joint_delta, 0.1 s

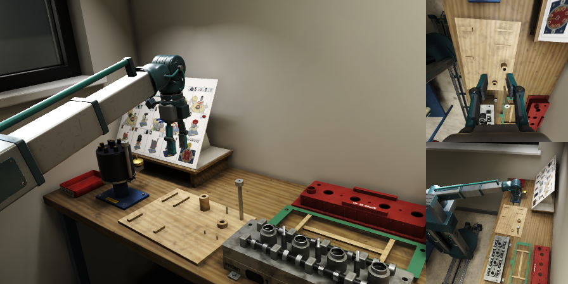R joints 85 102 155 155 0 -102 92, 122 -750 222, 1 0 -100, 5 -100 0, 38. Torso joints 654. Base. Camera -609 -66 587, 62 -71 -34, -77 -63 -8

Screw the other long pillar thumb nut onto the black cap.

R555485506506494514224500
